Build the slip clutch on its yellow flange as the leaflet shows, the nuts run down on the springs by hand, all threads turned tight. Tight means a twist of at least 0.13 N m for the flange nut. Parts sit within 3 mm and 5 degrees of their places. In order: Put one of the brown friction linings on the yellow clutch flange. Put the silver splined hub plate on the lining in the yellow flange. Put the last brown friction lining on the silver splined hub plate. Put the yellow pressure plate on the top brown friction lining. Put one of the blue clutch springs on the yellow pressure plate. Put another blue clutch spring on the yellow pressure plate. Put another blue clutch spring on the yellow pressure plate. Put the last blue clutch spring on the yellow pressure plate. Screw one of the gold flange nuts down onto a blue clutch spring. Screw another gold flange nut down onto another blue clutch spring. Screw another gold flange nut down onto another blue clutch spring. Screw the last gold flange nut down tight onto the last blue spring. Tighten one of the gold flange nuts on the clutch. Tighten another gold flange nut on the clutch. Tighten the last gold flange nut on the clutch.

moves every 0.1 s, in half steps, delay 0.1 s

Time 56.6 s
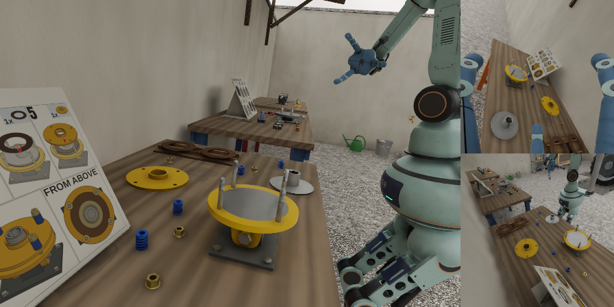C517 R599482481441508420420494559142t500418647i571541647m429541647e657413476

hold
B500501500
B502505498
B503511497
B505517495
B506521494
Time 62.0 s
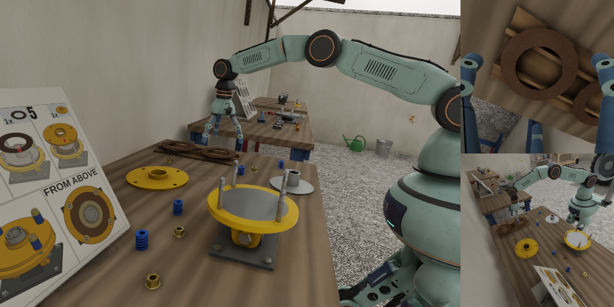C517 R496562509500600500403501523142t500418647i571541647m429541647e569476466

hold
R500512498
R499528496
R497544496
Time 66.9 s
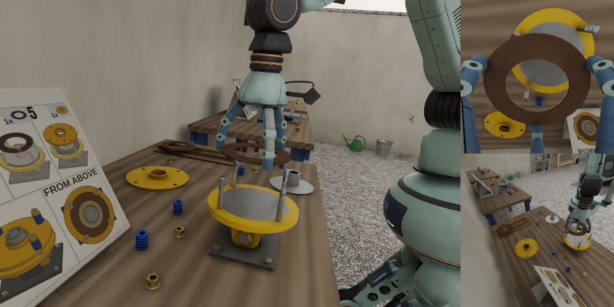C517 R517537376501600501428502431135t500424648i565537648m435537648e587434406

R502512479498490500500
hold
hold
hold
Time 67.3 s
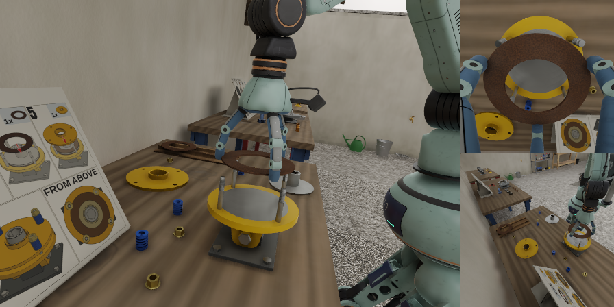C517 R517539373501600500431501428135t500424648i565537648m435537648e587435405

hold
R501508496
R502516491
R501520494
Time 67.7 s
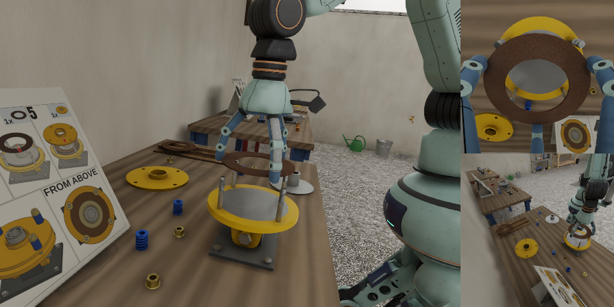C517 R517541372501600500431501428135t500424648i565537648m435537648e586435404

R499522496
R500526500
R500532500
R500544500
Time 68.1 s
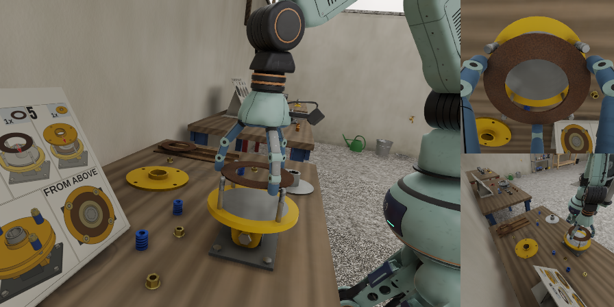C517 R517546372501600500431501428135t500424648i565537648m435537648e584437403

R500556500
R498552500
R498536500
R500518500
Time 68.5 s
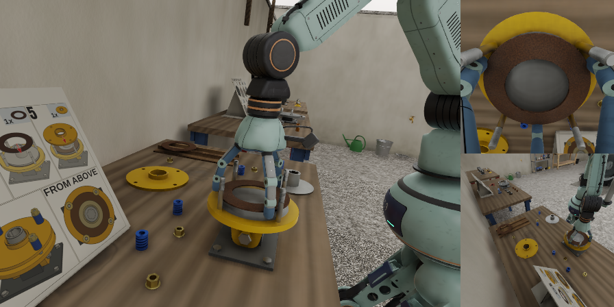C517 R517557372501600500431501428135t500424648i565537648m435537648e580442402

hold
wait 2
Rt500505501i493496502m507496502
Rt500500501i500500501m500500501
Rt500498500i502501500m498501500
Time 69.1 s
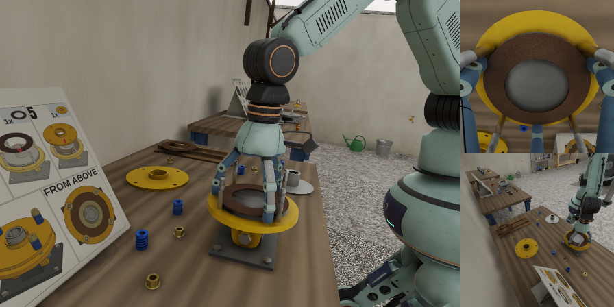C517 R517558372501600500431501428136t500423648i566538648m434538648e580442401

Rt500496500i503502500m497502500
Ri502501500m498501500
Rt500498500
R500490500
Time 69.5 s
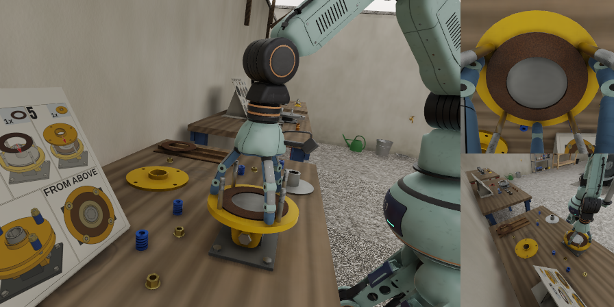C517 R517558372501600500431501428142t500419648i569540648m432539648e580442401

R500472500
R500448500i501500500m499501500
R500428500t500499499i501501499m498501499
R502428500i502501499
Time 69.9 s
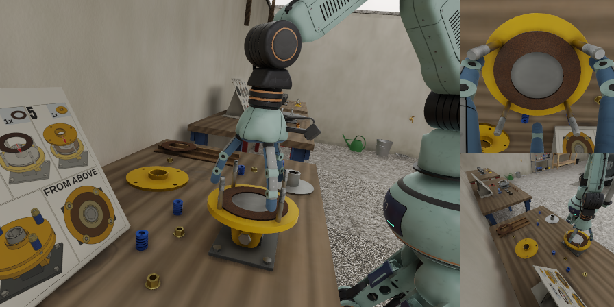C517 R517545372501600500431501428142t500419647i569540647m430540647e584438403

R502442500
R500462500
hold
hold
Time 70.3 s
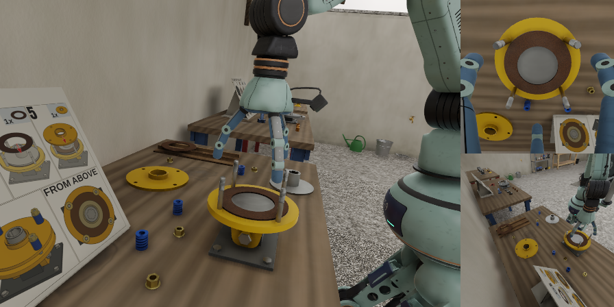C517 R517538372501600500431501428142t500418647i571540647m430540647e587435404

hold
R507492515501508504500t500512500i490494500m510494500
R518484531499516508500
R531484557497522515500t500510499i491495499m509495499
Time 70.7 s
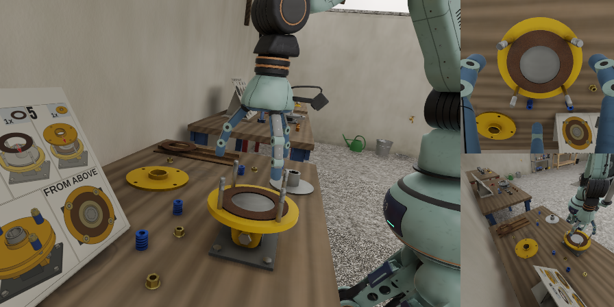C517 R519537375498600500426499432128t500428647i563536647m438536647e590431406

R542492582493526520500t500507499i491495499m509495499
R550498596494528521500t500506500i490495500m510495500
R555504602493530520500t500505500i489494500m510494500
R555510602495530515500t500506500i489494500m511494500
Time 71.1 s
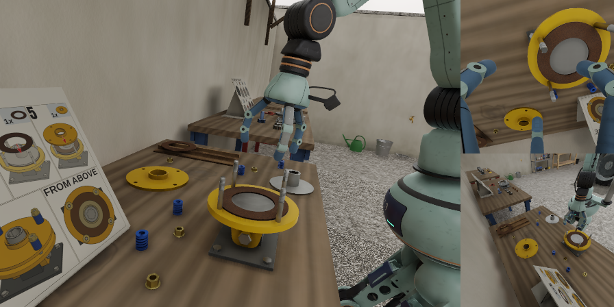C517 R529536395482598496415483450107t500436647i552530647m448530647e606421417

R554516604496530509500t500507500i490494500m510494500
R552522604494528503500t500508500i490494500m510494500
R550526603496528499500t500508500i490494500m510494500
R549530601497530493500t500509500i491495500m509495500
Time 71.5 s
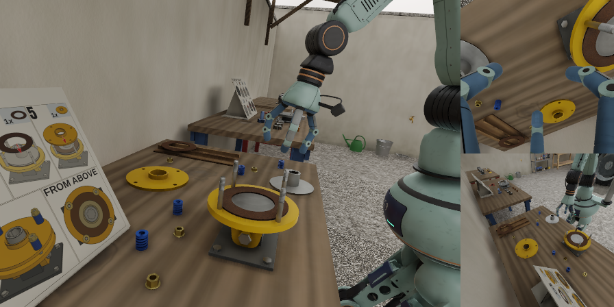C517 R541541421478598497406478473079t500446647i538522647m462522647e615417424

R549534601498530488500t500509500i496497500m504497500
R549538599499528482500t500510500i497498500m503498500
R546540595500528480500t500503500
R541544588502526479500t500503500i493496499m507496499
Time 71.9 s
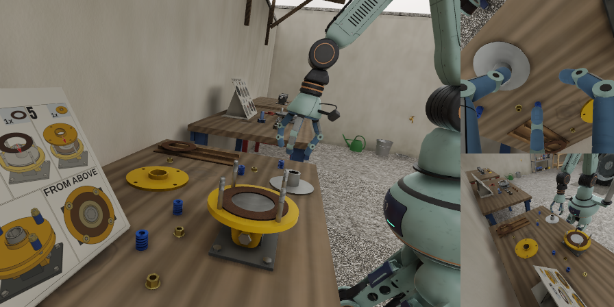C517 R552550443490599499401490495067t500455647i534520647m465520647e612418429

R535544577502524479500t500505500i499500500m501500500
R522540553501520484500
R514532530502514489500t500501500i501501500m499501500
R505518513501508496500t500502500i501501500m499501500
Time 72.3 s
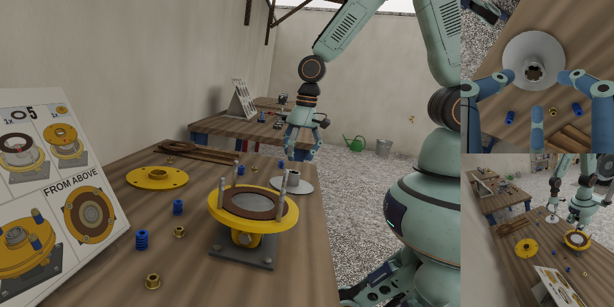C517 R557557453500600500400500507062t500459647i533519647m467519647e604423435

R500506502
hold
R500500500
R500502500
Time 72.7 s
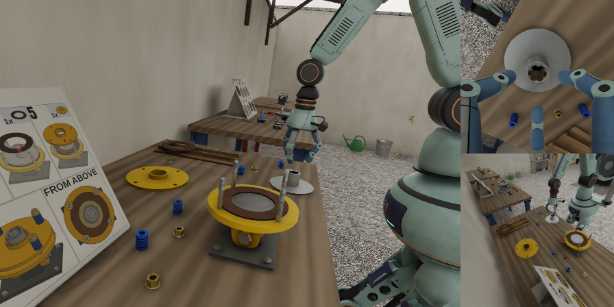C517 R557558453500600500400500509062t500461647i533520646m467520646e604423436

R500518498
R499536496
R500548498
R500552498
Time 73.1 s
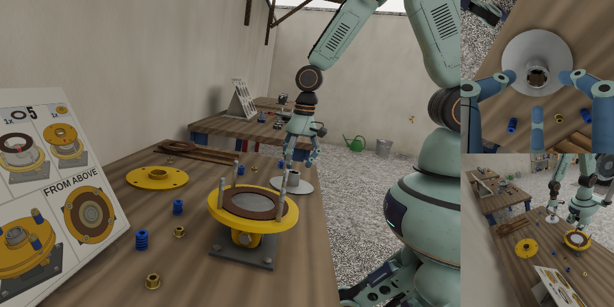C517 R557565453500600500400500509062t500461647i533520646m467520646e598426438

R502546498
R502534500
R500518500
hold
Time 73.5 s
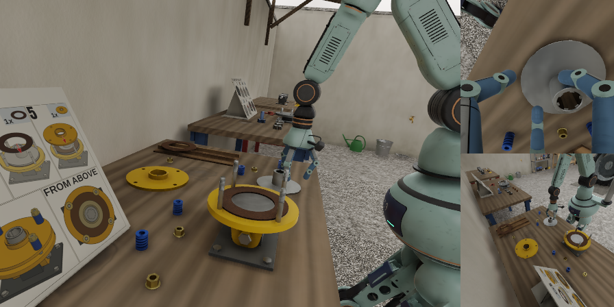C517 R557572452500600500400500509062t500461647i534520647m467520646e593431440

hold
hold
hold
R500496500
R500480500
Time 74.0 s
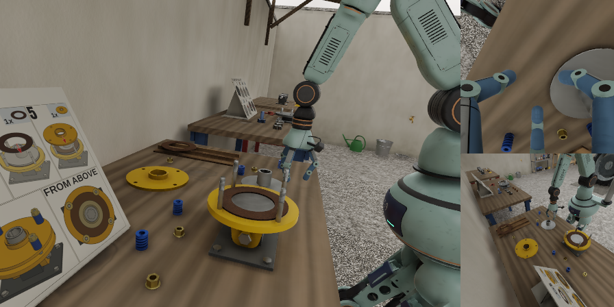C517 R557572452500600500400500509062t500461647i534520647m467520646e593430440

R496462499502498502500
R468454494504494509500
R438452485505490513500
R419454482503486506500
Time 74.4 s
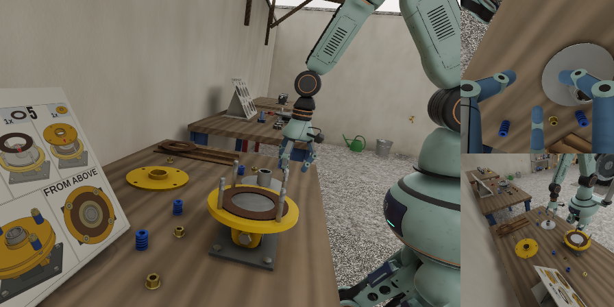C517 R550562451494600502400494504062t500461647i534520647m467520646e598426436

R417462483499484494500
R432476486496486491500
R456490492496490491500
R479498496
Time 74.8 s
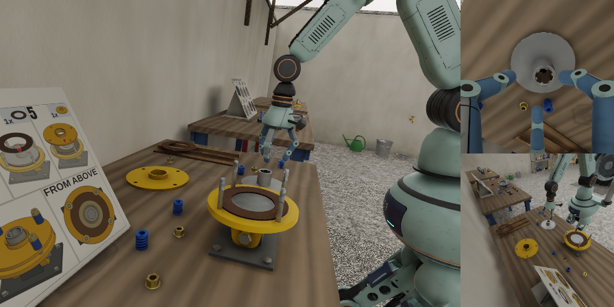C517 R536557448500600500400500494062t500461647i534520647m467520646e593429435

hold
hold
hold
R498520500
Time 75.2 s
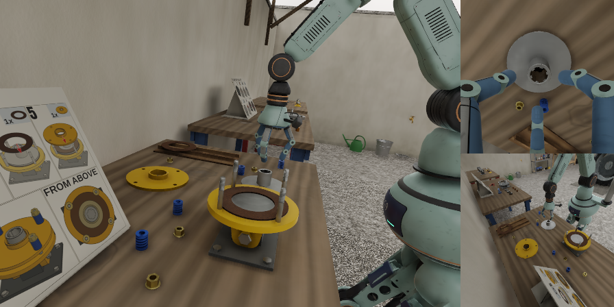C517 R535557447500600500400500494062t500461647i534520647m467520646e593429435

R494540501
R494554501
R496558501
R498548500
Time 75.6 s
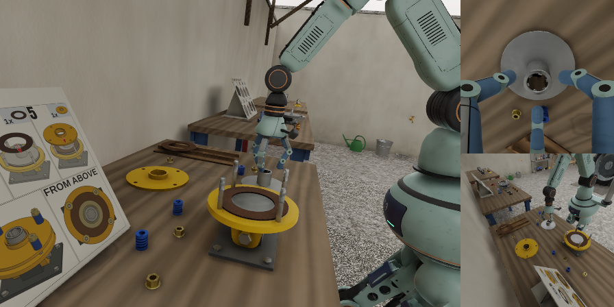C517 R534568448500600500400500494062t500461647i534520647m467520646e586435436

R498534500
R500518500
hold
hold
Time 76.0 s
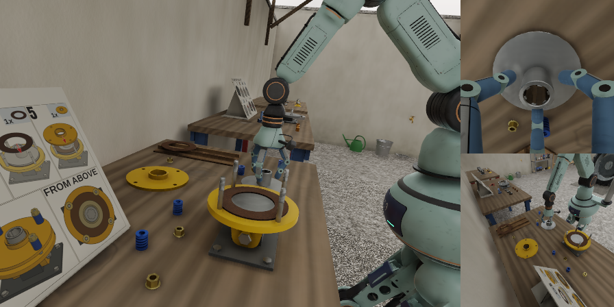C517 R534573448500600500400500494062t500461647i534520647m467520646e583438437

hold
Rt500512500i490494500m510494500
hold
Rt500513500i490494500m510494500
Rt500502500i498499500m501499500
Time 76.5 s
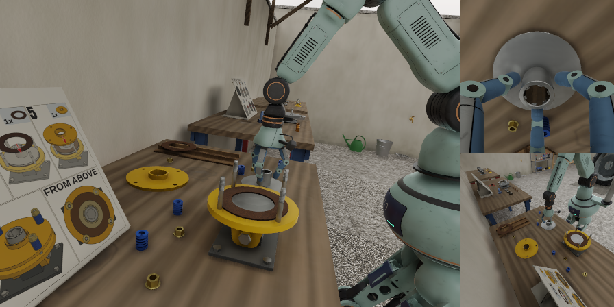C517 R534572448500600500400500494044t500471647i526515647m474515647e583438437

Rt500510496i488493495m512493495
Rt500523489i473484484m527484484
Rt500534480i462477471m539477471
Ri463478472
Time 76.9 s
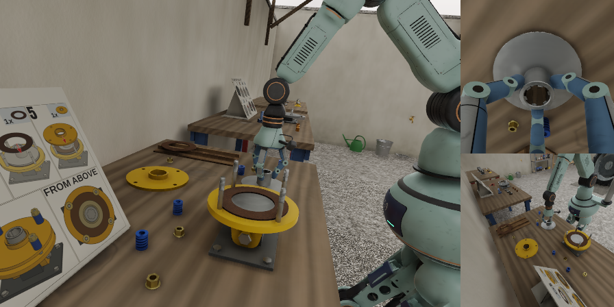C517 R534573447500600500400500494036t500474646i523513645m478514645e583438437

R498490500
R498476500t500532482m536477472
R500462500
R502458500
R502462500
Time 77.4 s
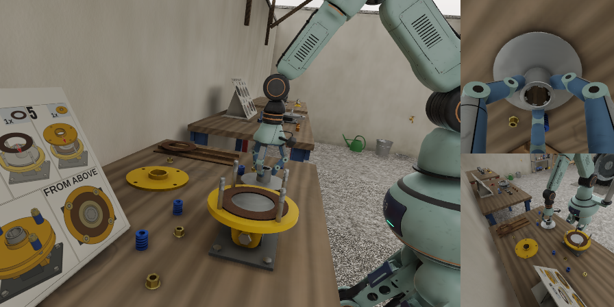C517 R534568448500600500400500494036t500474646i522513645m478514645e586435436

hold
hold
hold
R500494500
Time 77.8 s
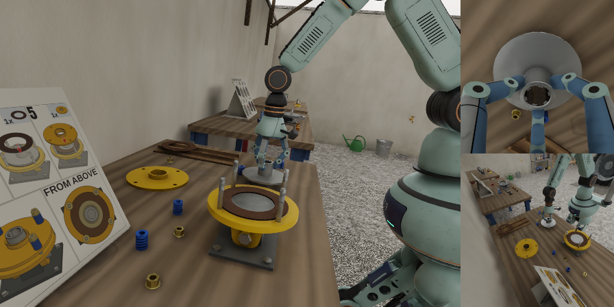C517 R534565448500600500400500494036t500474646i522513645m478514645e587434436

R500490498
R498478490500496500500
R496462480500490500500
R493444463500486500500
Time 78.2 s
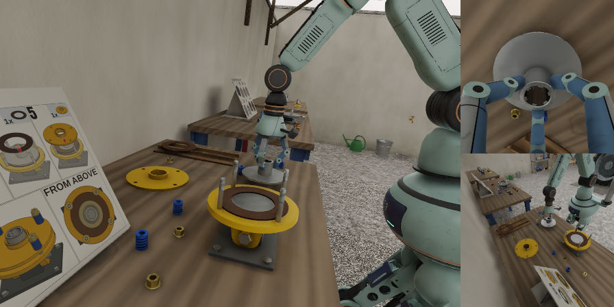C517 R534563446500600500400500492036t500474646i522514645m478514645e589432434

R488426447500484500500
R486418434500482500500
R484414426500480500500i463479473m536476472
R483418420500478500500
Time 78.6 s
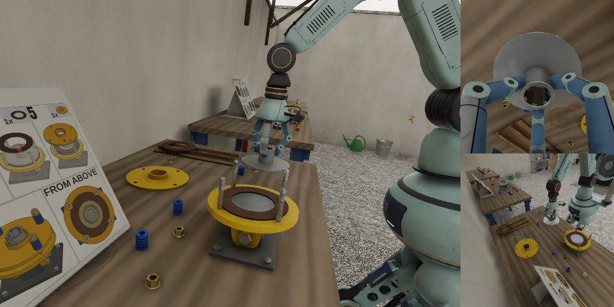C517 R531547434500600500402500479036t500474646i522514645m478514645e597425427

R482422416498474500500
R481432408498472498500
R480444402500470500500
R477462397500468500500
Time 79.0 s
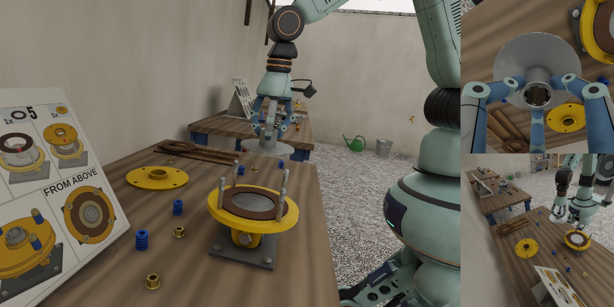C517 R527532414500600500408500460036t500474646i522514645m477514646e601423421

R476476393498468500500
R476488391498472500500
R476496393498474498500
R475500399498476498500
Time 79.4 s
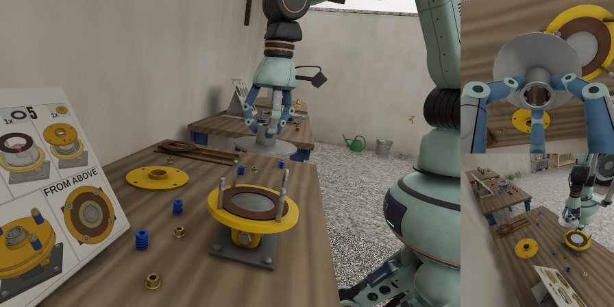C517 R522529390500600501420500440036t500474646i522514645m477514646e595427412

R478506415498480500500
R484510438498482500500
R491512463498486500500i465478473
R497506484
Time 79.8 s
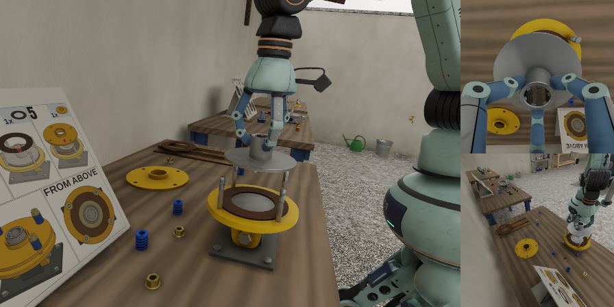C517 R518531373501600500430501428036t500474646i522514645m477514646e589432405

hold
R500494502
hold
hold
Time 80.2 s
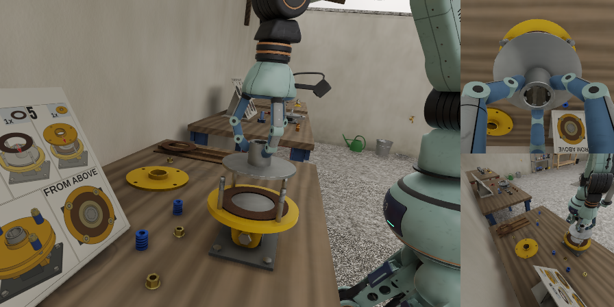C517 R517533372501600500431500427036t500474646i522514645m477514646e589433405

hold
hold
R502492502
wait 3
R500504500502500500500
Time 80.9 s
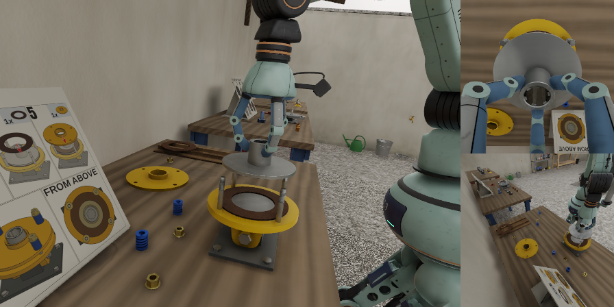C517 R517532372501600499431500427036t500474646i522514645m477514646e589432405

R500516500
R500524500
R500528500
R500542500i465478473m536475471
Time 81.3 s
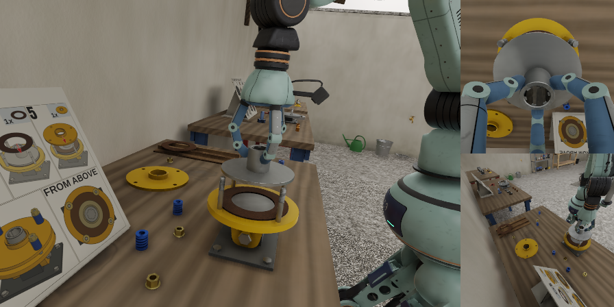C517 R517537372501600500431501427036t500474646i522514645m477514646e587434404

R502552500
R500550500
R500536500
R502516502
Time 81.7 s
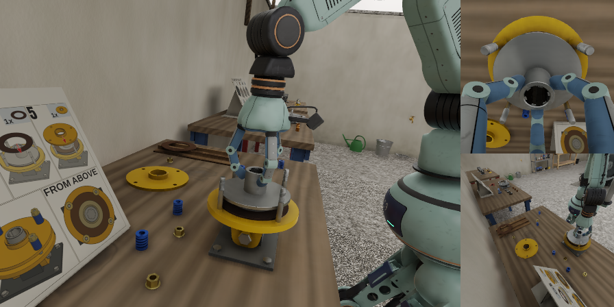C517 R517549372501600500431501427036t500474646i522514645m477513646e583439403

R502500502
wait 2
R500500500t500517493i480487490m521486489
Rt500501500i499500500m501500500
Rt500498500i502501500m498501500
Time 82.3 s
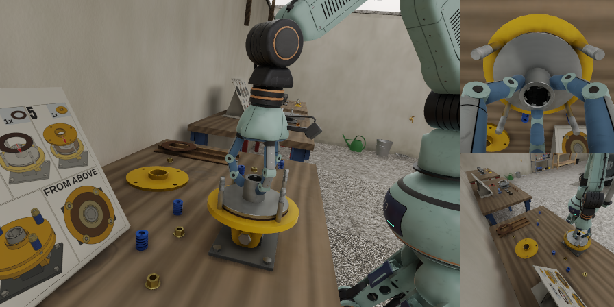C517 R517551372501600500431501427038t500473646i522514646m476514646e583439403

Rt500496500i503502500m497502500
R500500500t500490500i509505500m492505500
Rt500475499i521512500m479512500
Rt500468500i529516500m472516500
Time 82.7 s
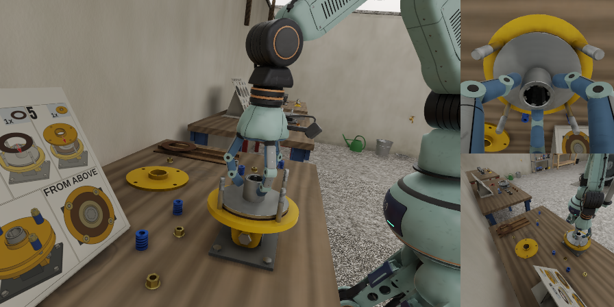C517 R517551372501600500431501427060t500461647i532519646m467519646e583439403

Rt500464500i533518500m468518500
Rt500470501i530516500m471516500
Rt500481500
hold
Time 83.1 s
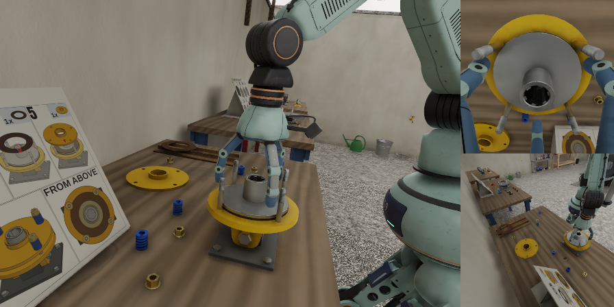C517 R517551372501600500431501427142t500420647i569540647m431540647e583439403

Rt500497499i502501500
hold
hold
R500492500
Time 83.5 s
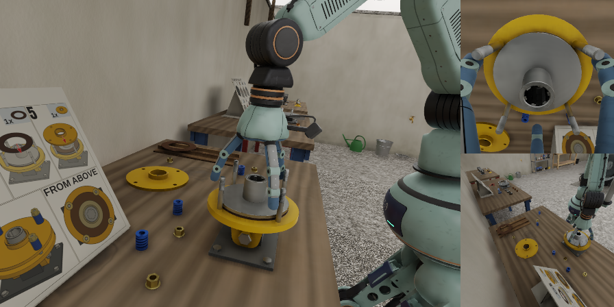C517 R517551372501600500431501427142t500417646i571541647m429541647e583439403

R500478500t500501500
R500462500
R502448500
R502448500
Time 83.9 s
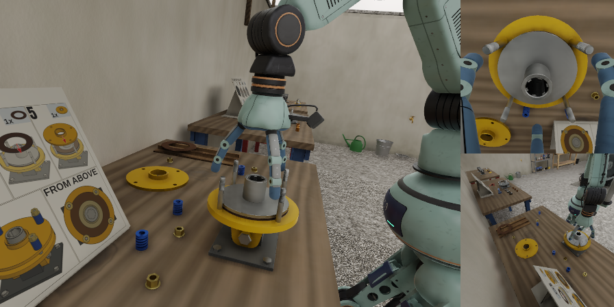C517 R517543372501600500431501427142t500418646i571541647m429541647e586436404

R500458500
R500474500
hold
hold
